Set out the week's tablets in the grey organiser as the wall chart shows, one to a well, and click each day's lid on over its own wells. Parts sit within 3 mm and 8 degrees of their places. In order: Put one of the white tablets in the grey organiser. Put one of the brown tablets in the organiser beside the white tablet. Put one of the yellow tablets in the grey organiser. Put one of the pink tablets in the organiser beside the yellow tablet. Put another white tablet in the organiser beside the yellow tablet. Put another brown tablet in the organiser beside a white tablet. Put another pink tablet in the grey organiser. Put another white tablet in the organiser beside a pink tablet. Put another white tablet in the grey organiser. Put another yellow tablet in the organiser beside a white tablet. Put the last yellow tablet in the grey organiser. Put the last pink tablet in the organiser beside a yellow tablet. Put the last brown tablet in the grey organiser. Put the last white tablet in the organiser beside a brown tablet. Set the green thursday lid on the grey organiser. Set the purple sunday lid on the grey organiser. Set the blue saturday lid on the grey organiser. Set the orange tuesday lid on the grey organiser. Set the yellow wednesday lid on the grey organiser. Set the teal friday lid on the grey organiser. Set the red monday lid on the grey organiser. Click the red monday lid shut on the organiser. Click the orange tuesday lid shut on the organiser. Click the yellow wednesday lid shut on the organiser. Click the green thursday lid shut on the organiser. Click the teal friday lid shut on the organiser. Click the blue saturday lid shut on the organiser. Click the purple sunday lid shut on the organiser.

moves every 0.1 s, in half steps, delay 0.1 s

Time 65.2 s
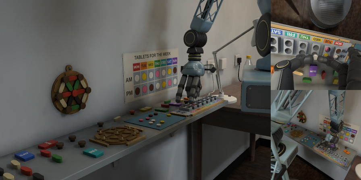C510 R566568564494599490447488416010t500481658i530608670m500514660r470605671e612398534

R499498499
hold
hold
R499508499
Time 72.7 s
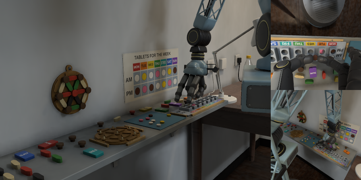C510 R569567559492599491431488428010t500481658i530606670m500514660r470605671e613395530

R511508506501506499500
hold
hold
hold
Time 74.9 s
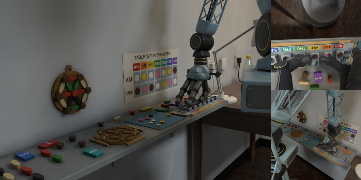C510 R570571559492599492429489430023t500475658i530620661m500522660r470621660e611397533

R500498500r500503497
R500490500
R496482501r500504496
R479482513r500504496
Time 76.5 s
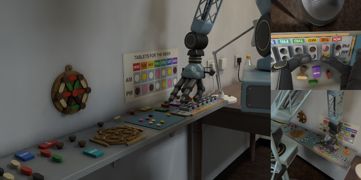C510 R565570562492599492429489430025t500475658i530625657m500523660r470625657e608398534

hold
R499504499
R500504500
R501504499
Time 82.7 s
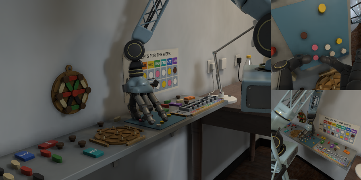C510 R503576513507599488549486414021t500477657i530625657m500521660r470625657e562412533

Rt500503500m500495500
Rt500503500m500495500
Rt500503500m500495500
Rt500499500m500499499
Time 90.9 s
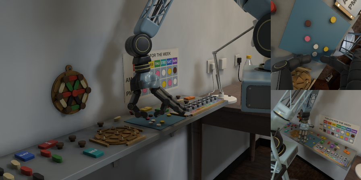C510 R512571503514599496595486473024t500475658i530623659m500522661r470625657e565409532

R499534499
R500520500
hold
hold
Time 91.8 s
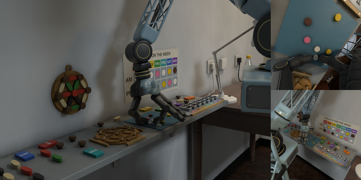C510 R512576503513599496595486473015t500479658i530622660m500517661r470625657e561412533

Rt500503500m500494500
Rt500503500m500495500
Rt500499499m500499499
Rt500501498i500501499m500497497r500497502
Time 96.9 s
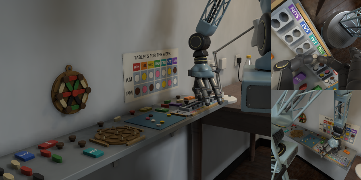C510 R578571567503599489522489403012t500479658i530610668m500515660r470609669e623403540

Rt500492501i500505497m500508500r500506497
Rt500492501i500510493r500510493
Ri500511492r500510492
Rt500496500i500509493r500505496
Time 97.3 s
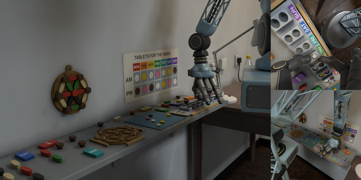C510 R578571567503599489522489403025t500473658i530617664m500521660r470616664e623403540

Ri500505495r500510492
R499500501t500498501i500503497
R499492501i500502498r500505496
R497482497t500500501i500505496
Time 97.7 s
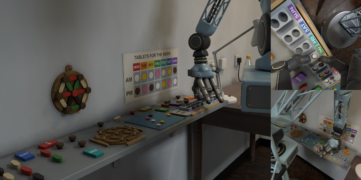C510 R577571568503599489522489403029t500471658i530621660m500522660r470624658e623403539

R489474483500496500500t500503500
R475472466500492500500t500504500i500502498
R454482442500486500500t500504500
R437494422499482499500
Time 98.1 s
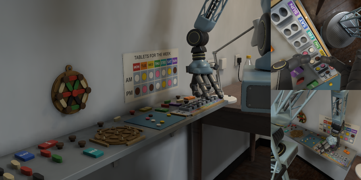C510 R574566563503599489526489404026t500473658i530624657m500522660r470624657e622400536

R430500415499478499500
R430498412497478500500
R431498411499478501500
R431500414499480501500
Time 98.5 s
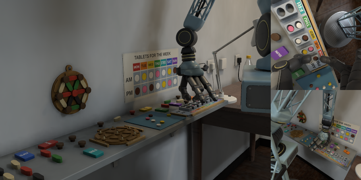C510 R559566544505599489541488409024t500475658i530624657m500522660r470624657e610397532

R430500415497480500500
R431500414497478500500
R431500414497478500500
R430500412500480500500
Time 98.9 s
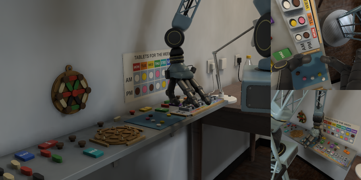C510 R542566524508599490556487418024t500475658i530624657m500522660r470624657e593396529

R430500415500480500500
R430502415497478500500
R432508415497478500500
R437514422497482500500
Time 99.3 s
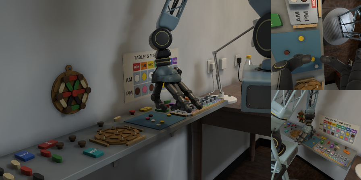C510 R527567505510599491568486428024t500475658i530624657m500522660r470624657e577398525

R449518438499486501500
R468520459499490501500
R483514480
R494504494500498500500
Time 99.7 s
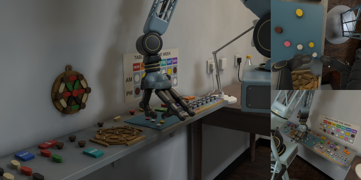C510 R519570495510599491573486433024t500475658i530624657m500522660r470624657e566402524

hold
hold
R501520499
R501536499
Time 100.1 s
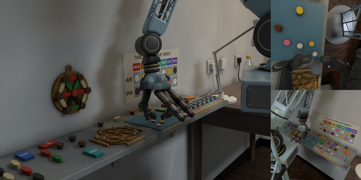C510 R519571495510599491573486434024t500475658i530624657m500522660r470624657e565403524

R501532499
R501518501
hold
hold
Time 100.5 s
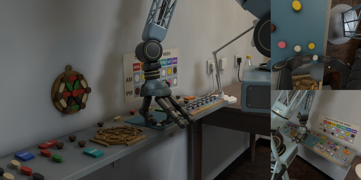C510 R519576495510599491573486434024t500476658i530624657m500522660r470624657e561405525

R500502500
hold
Rm500498500
Rt500503501m500495500
hold
Rt500504500m500495500
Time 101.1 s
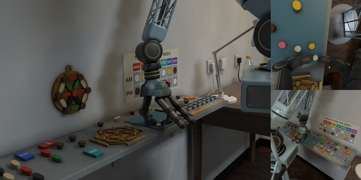C510 R519576495510599491573486433021t500476658i530624657m500521660r470624657e561405525

Rt500504500m500495500
Rm500495500
Rt500503500m500495500
Rt500499500m500499499
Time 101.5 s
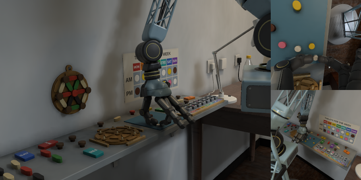C510 R519576495510599491573486434011t500481658i530624657m500514661r470624657e561405525

Rt500501499i500495504m500496498r500496503
Ri500493506r500493506
R500500500t500502499i500492506m500495498r500492506
R500492500i500492506r500492506
R503484503i500492506m500496498r500492506
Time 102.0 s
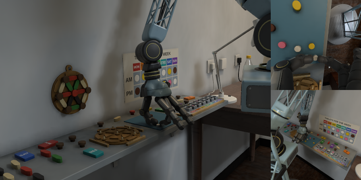C510 R519576495510599491573486434010t500480658i530616664m500514660r470617663e561405525

R511472514500504500500i500492505r500492505
R523466531500508500500i500493504r500493505
R537460554499512501500
R549462569499516501500
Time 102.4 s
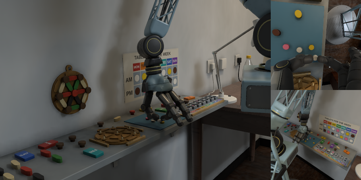C510 R522570500510599491571487431010t500480658i530607670m500514660r470608669e572400525

R558476578500518500500
R559492579500518500500
R556500582500518500500
R559500582501518499500
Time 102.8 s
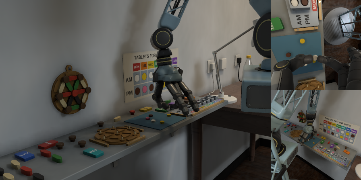C510 R534566516508599489561487422010t500480658i530606670m500514660r470607671e589397529

R558500581501518499500
R556500579503518500500
R558502581501518501500
R558500581500518500500
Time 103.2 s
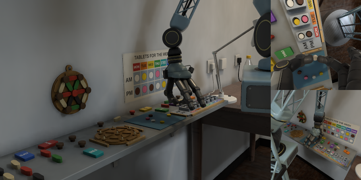C510 R547566534506599489551487415010t500480658i530606670m500514660r470607671e601397532

R558500581501518499500
R558500581503518500500
R556500582503518500500
R558500581501518499500
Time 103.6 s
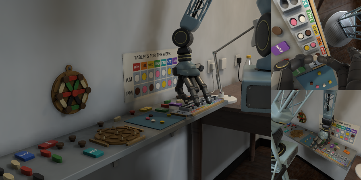C510 R559566551504599488539488409010t500480658i530606670m500514660r470607671e613399535

R556500582501518499500
R558500581503518500500
R556500579503518500500
R553502577501516499500
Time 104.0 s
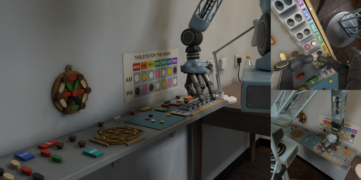C510 R572566569503599488526488404010t500480658i530606670m500514660r470607671e623402538

R542508560500512500500
R530516541501510501500
R514512520
hold
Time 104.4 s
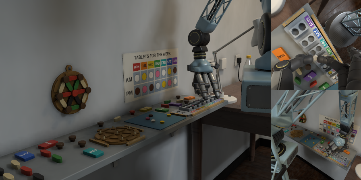C510 R580568580501599488517488402010t500480658i530606670m500514660r470607671e628406542

R500500500501500499500
hold
hold
R500508500
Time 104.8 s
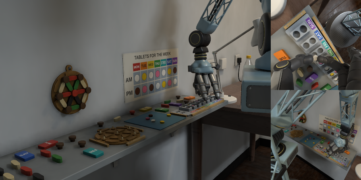C510 R580568581502599489517489402010t500480658i530606670m500514660r470607671e627405542

R501516501r500501499
R501516501i500501500m500497499
R500512500i500502499
Ri500502499r500502499
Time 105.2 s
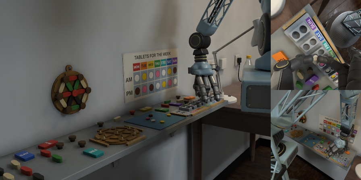C510 R581571581502599489517489402010t500480658i530607670m500514660r470607670e627407544

hold
Ri500502499r500501499
Rr500501499
Rm500498499
Rt500501500i500499500m500499500
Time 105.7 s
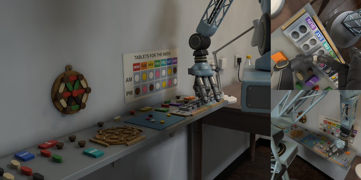C510 R580571581502599489517489402010t500480658i530610668m500514660r470609669e626407544

Rt500499500i500499501m500501500r500500501
hold
Rt500498500m500501500
Rt500498500i500499500m500502500r500499500
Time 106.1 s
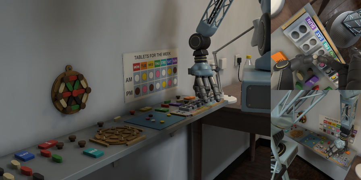C510 R580571581502599489517489402012t500480658i530609669m500515661r470610669e626407544

Rt500497500m500503500r500499500
Rt500494500i500504497m500508500r500501499
Ri500511493r500513491
Ri500512491r500517487
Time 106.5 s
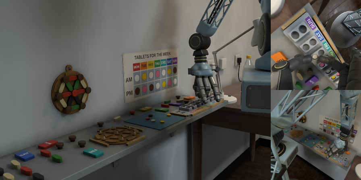C510 R580571581502599489517489402023t500475658i530613666m500521661r470607671e626407544

Rt500499500i500509492r500513490
Rt500501500i500505496
Ri500509492r500505496
R500492500i500508493r500505496
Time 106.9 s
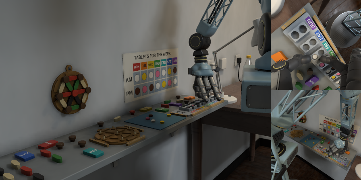C510 R580571581502599489517489402025t500474657i530621661m500523661r470617664e626407544

R499482499i500504496r500505496
R492474486r500505496
R479472470r500504496
R462480448500502500500
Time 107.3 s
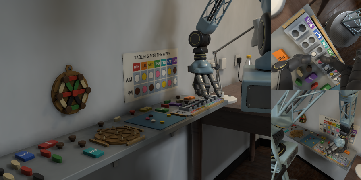C510 R578567578502599489517489402025t500475657i530624657m500523661r470622660e626404540

R446492429r500504496
R439498419499502499500r500503497
R438500418497502500500
R439500419497504500500
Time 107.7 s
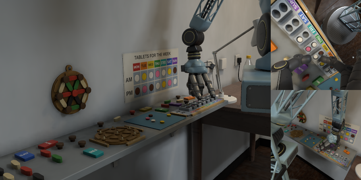C510 R566566562502599489515488402025t500475657i530625657m500523661r470620661e616399535

R439500419r500503497
R439498419500502500500
R441500418499502501500r500503497
R441500418497502500500r500503497
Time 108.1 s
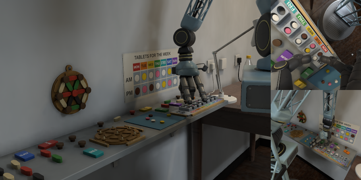C510 R553566544502599488513488402025t500475657i530625657m500523661r470618663e604396531

R441500421497504500500r500503497
R439498419r500503497
R439500419499502501500r500504496
R439500419497502500500
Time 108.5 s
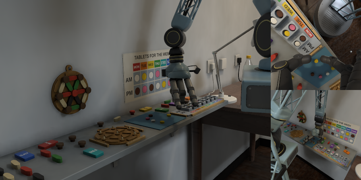C510 R540566527502599488511487401025t500475657i530625657m500523661r470615665e591395526

R439502419r500506495
R442506422499502501500
R445512425
R455518440499502501500r500505496
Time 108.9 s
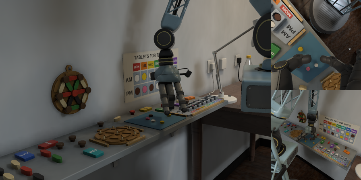C510 R528567510501599487510487401025t500475657i530625657m500523661r470618663e578395521

R469522460r500505496
R486514480r500505496
Rr500504496
hold
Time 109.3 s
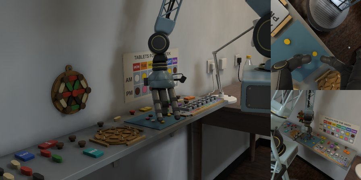C510 R523570504501599486509486401025t500475657i530625657m500523661r470623659e571397520

hold
R499520501
R500536500
R499534501
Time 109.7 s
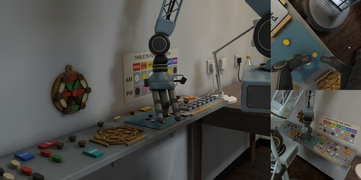C510 R523574504501599486509486401025t500475657i530625657m500523661r470624657e568399522

R500518500
R501506499
R500502500
Rt500500501
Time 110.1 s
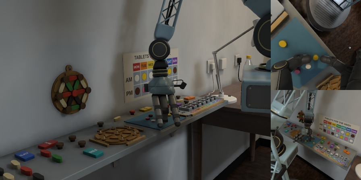C510 R523576505501599486509486401025t500475657i530625657m500523661r470624657e566401522

hold
Rt500501501m500497499
Rt500504501m500494500
hold
Rt500504500m500495500
Rt500503500m500494499
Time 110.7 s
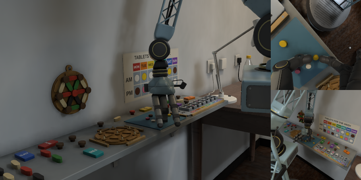C510 R523576505501599486509486401016t500479658i530625657m500518661r470624657e566401522

Rt500503500m500494499
Rt500503500m500495500
Rt500500499i500499501m500498499r500499501
R500500500t500501499i500494505m500497498r500494505
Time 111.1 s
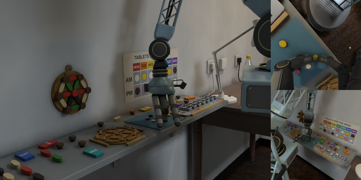C510 R523576505501599486509486401010t500480658i530625657m500514661r470624657e566401522

R500494500i500493506r500493506
R503484503t500503499i500492506m500496498r500492506
R511474514i500492506r500492506
R525466528i500492506r500492506
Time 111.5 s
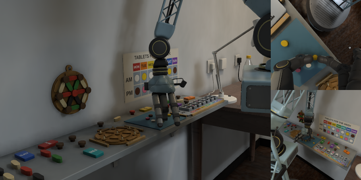C510 R524573506501599486509486401010t500480658i530616664m500514660r470615664e570399522

R542462548i500493505r500493505
R554462562i500493505r500493505e579474503
R561474572e574482509
R563490575e565494517
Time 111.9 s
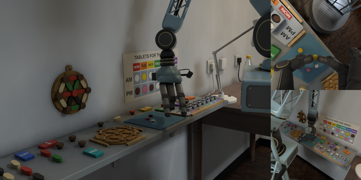C510 R535566518501599486509486401010t500480658i530607670m500514660r470607670e586394523

R565500577501500499500e561502521
R565502577
R565500577
R565500577
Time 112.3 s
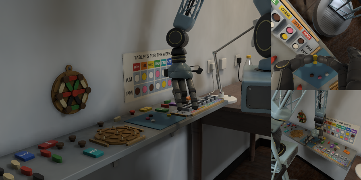C510 R547566532501599487509487401010t500480658i530606671m500514660r470606671e596394527

R565500577
R565500577503502500500
R565500577
R565500577
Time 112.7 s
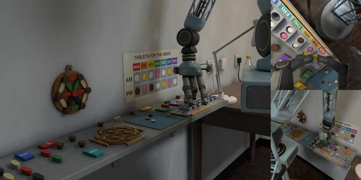C510 R563566551501599487509487401010t500480658i530606671m500514660r470606671e612396532

R565500577
R565502577
R562502574503500500500
R561500572
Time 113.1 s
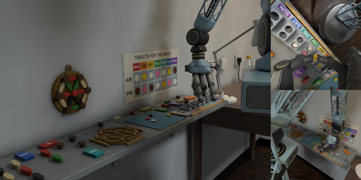C510 R575566566501599487508487401010t500480658i530606671m500514660r470606671e620399535

R549506558
R534514540
R517514520
R504506507
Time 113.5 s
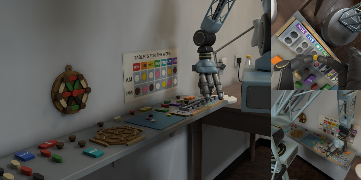C510 R585568577501599488509488401010t500480658i530606671m500514660r470606671e629403539

hold
hold
R500508497
R500516497
